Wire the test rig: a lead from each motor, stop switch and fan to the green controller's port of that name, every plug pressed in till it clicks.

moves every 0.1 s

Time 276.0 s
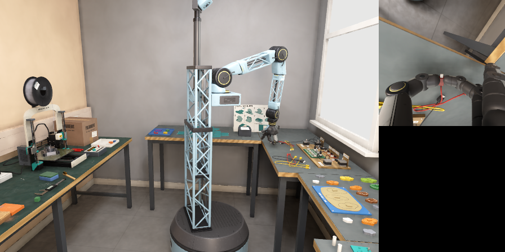C512 R675655779510597523469482593005t500484657i530606672m500513659r470595676e665473749

R498500471479480504500
R499499473481485505500
R499499482487492504500
hold
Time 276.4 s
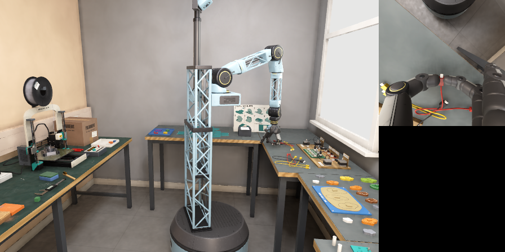C512 R674655769503600502452499588005t500484657i530606672m500513659r470595676e660471760

R500500499
R500500501499500500500
hold
R500500500
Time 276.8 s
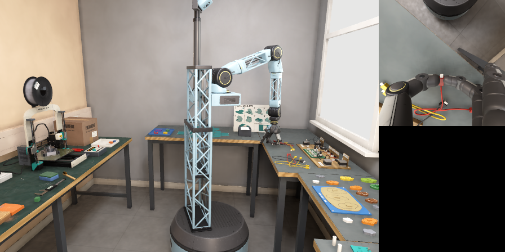C512 R674655770502600501452500587005t500484657i530606672m500513659r470595676e659471761

R500499500500501500500
R499498511502506503500
R497496525505513506500
R497494534506523508500
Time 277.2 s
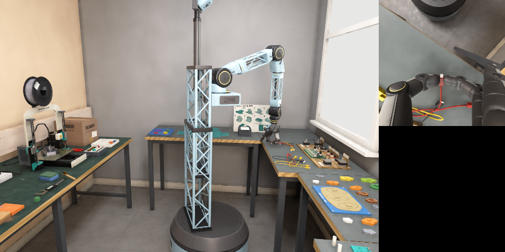C512 R673654777497600505464494593005t500484657i530606672m500513659r470595676e661471757

R497494538505531508500
R500496539502533504500
R503499538498531499500e484501537
R504505533496525497500e480505546
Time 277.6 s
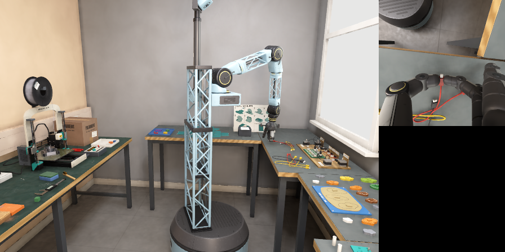C512 R674653792497600508509493599005t500484657i530606672m500513659r470595676e660471761

R503517523497517497500
R503521512498509497500t500504498m500494497
R501513503t500501500i500501500m500499500
Rt500499500m500501500
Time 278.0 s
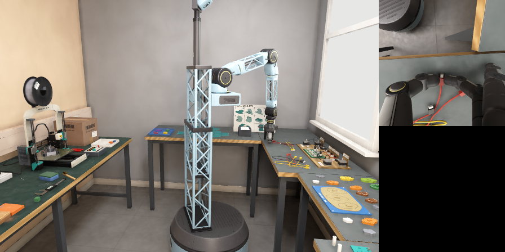C512 R674658797502600507522493597007t500483658i530606672m500514660r470596675e655476772

hold
Rt500499499i500500501m500500499
Rt500499499i500500501m500501499
Rt500495500i500499501m500504500
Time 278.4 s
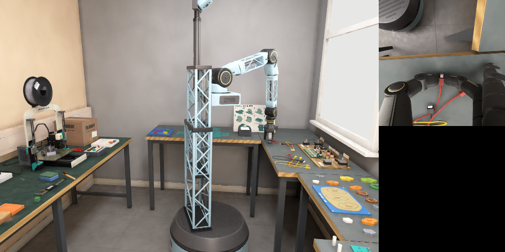C512 R674658797502600507521492597010t500482657i530605672m500515659r470596675e655476772

Rt500494500i500508494m500506500r500507497
Rt500496500i500514489r500520488
R501503500t500499500i500514489m500502500r500523486
Rt500500501i500512491r500522484
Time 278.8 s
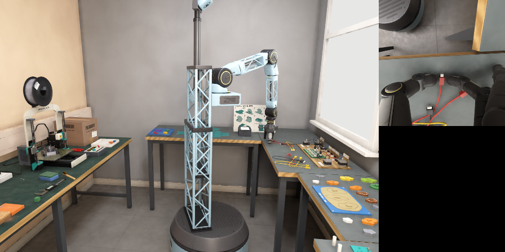C512 R675659797501600506521494597019t500477657i530618662m500520660r470616664e655477773

Ri500507494r500512490
R500498499i500504497r500505496
R500494499i500502498
R500487499
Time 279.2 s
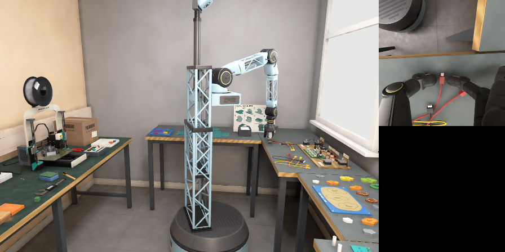C512 R675658797501600505521495598019t500477658i530624658m500520660r470625657e655476773

R500479500
R500476500i500504497
R499477500
R499483500i500503497
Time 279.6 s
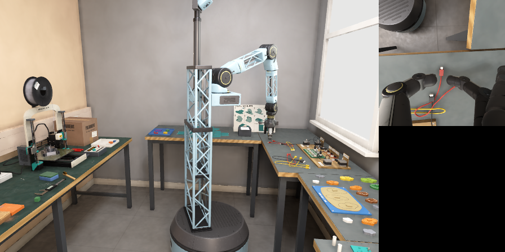C512 R674648797501600505521495598019t500477658i530625657m500520660r470624657e653468771

R500491500
hold
hold
R510498495t500499500m500501501
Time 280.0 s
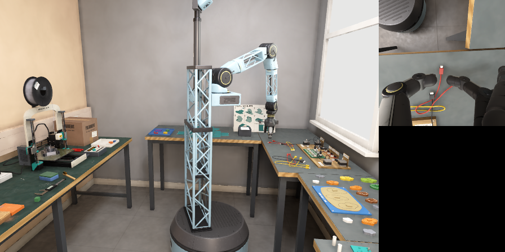C512 R675647797501600505521495598019t500477658i530625657m500520660r470624657e652466770

R521495489499499500500
R534495483498498500500m500501500
R541496479497498500500
R544498478497498500500
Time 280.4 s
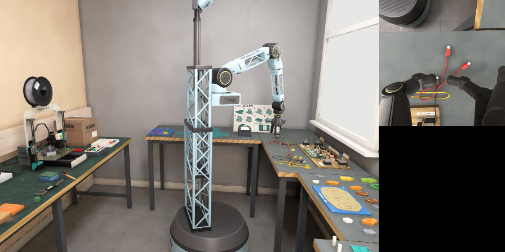C512 R690645789501600502519498598021t500477658i530625657m500521660r470624657e656467763

R541501479498497500500
R527510486
R512518494499499499500
R502515500499500499500
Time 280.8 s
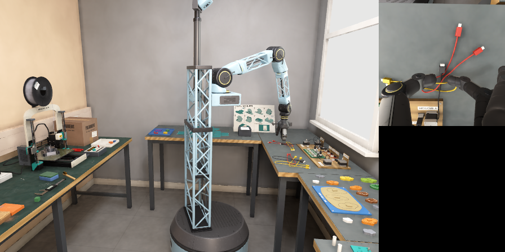C512 R700650785501600500516500599021t500477658i530625657m500521660r470624657e662473757

hold
hold
hold
R498511500500500501500
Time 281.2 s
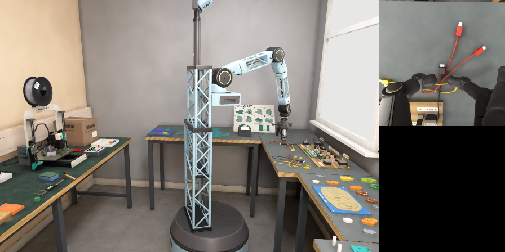C512 R700651785501600500517500599021t500477658i530625657m500521660r470624657e662474758

R496520500
R497522500
R499516500
R500509500
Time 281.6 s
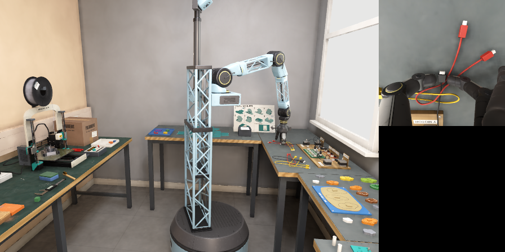C512 R699659785500600499517501599021t500477658i530625657m500521660r470624657e664481759

R500503500
hold
Rt500502500m500499501
Rt500506500m500496501
Rm500495501
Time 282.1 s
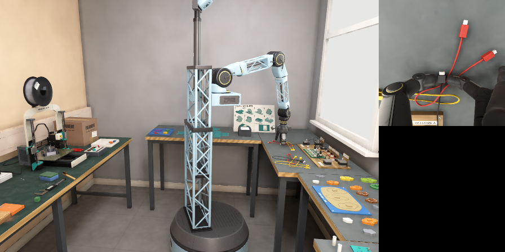C512 R699659785500600500517500599018t500478658i530625657m500520660r470624657e664482760

Rm500495500
Rt500499500m500494500
Rt500501498i500498502m500495497
Rt500505497i500493506m500490495r500496504
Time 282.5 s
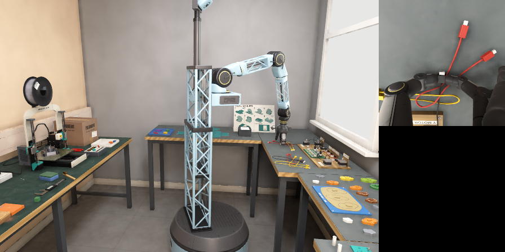C512 R699659785500600500517500599013t500480658i530624657m500516661r470624657e664482760

Rt500509496i500493506m500487493r500492507
Rt500508496i500492506m500488494r500491507
Rt500506497i500492506m500492496r500492506
Rt500506497i500492506m500491496r500494505
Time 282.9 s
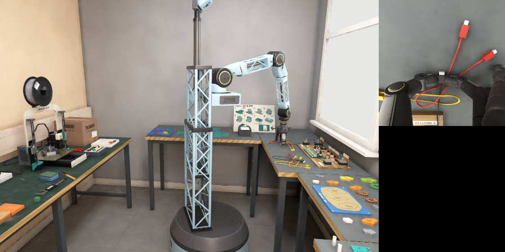C512 R699659785500600500517500599010t500481658i530616664m500515660r470616664e664482759

Rt500505497i500492505m500492496r500492505
Rt500503498i500493505m500495498r500495504
R500499499i500495503r500498501
R499497498
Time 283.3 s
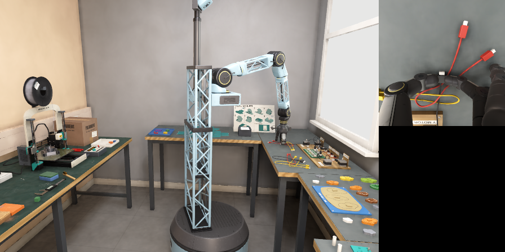C512 R699659785500600501517499599011t500481658i530612667m500515660r470613667e664481759

R499492499i500499501r500504497
R500489500
R500492500
R500497500i500501499r500504497
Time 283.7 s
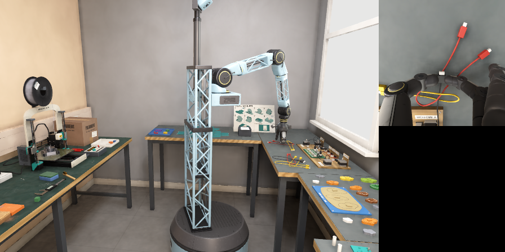C512 R699655785500600500517500599011t500481658i530612667m500515660r470616665e663478759

R500500500500500501500
hold
hold
R494498509501504499500
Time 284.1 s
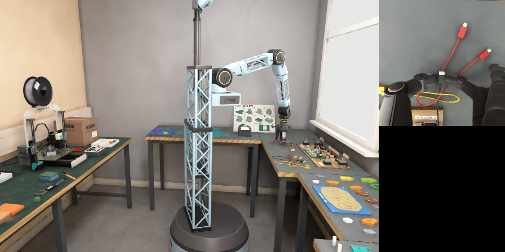C512 R699655785500600500517500599011t500481658i530612667m500515660r470617663e664478758

R488496518502508499500
R484497526503513499500
R484501526504516499500
R489510518503512499500
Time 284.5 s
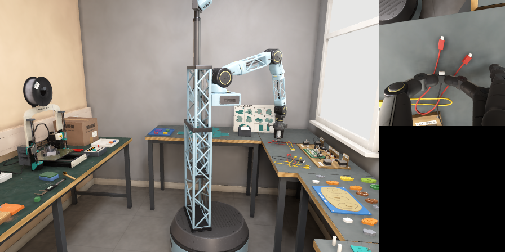C512 R693654794502600504534496594011t500481658i530612667m500515660r470617663e660477765

R495517507t500503499m500496498
R499514501t500501500m500499500
Rt500499500m500501500
hold
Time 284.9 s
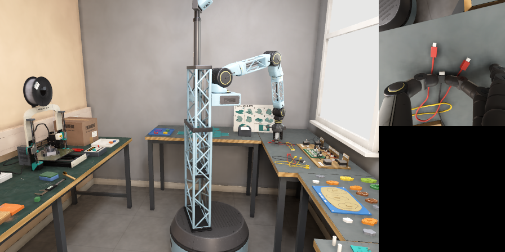C512 R691659796502600505538495592012t500481658i530612667m500516660r470617663e660481768

Rt500499500m500501500
Rt500498500m500501500
Rt500496500m500503500
Rt500493501i500504497m500507500r500502498
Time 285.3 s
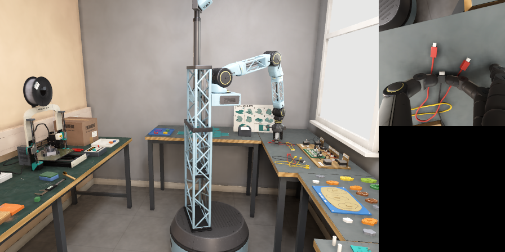C512 R691659796502600505538495592015t500479657i530612667m500518660r470617663e660481767

Rt500493501i500508494m500506500r500505496
Ri500509493m500503500r500505495
Rt500496501i500508494r500505496
Ri500505496r500505496
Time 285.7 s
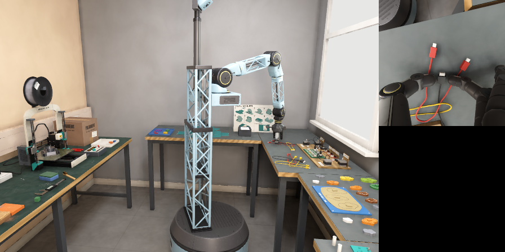C512 R691659796502600505538495593026t500474657i530622659m500523660r470619662e660481767

R500500500
R500496500r500504496
R500490500i500502498
R500482500t500500501
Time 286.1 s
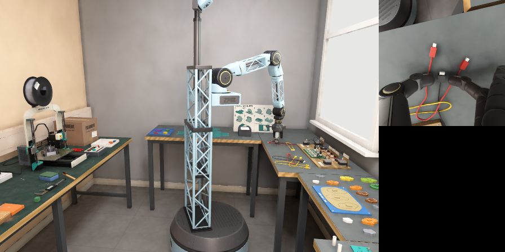C512 R691657796502600505538495593027t500473658i530623659m500523660r470624658e659479767

R500477500t500502500
R499476500t500503500
R500479500
R500488500
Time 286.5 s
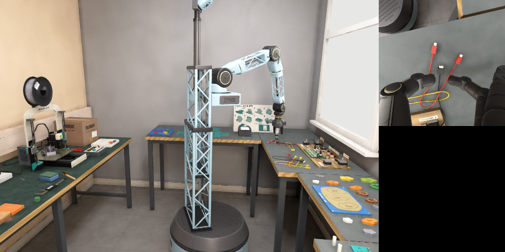C512 R691648796502600505538495593025t500475658i530623659m500523660r470625657e657470765

hold
hold
hold
R499496499501508503500t500501500i500502498m500498500
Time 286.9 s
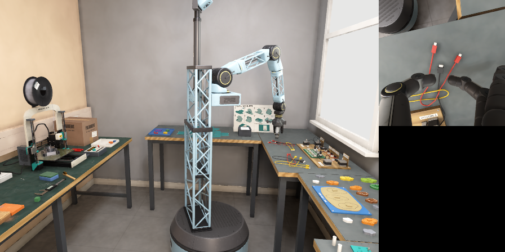C512 R691647796502600505538495593024t500475658i530623659m500523660r470625657e657470765

R498492499501516506500t500504500m500495500
R498490499501524509500t500501499i500501499m500496498r500499501
R497489500501530512500i500502498m500499500r500501500
R497489500501533512500t500499500m500499500e505499488
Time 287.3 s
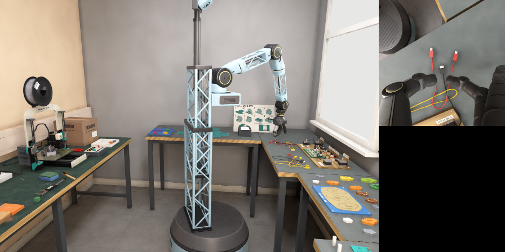C512 R690643796492599507567500575019t500477658i530622660m500519659r470625657e659468760

R498490499499533512500t500502499i500501499m500496499r500497502
R496491499498533511500t500501500i500503497m500499500r500499501
R496492500496533511500m500499500
R496493499495533510500t500502501i500505496m500501501r500505496
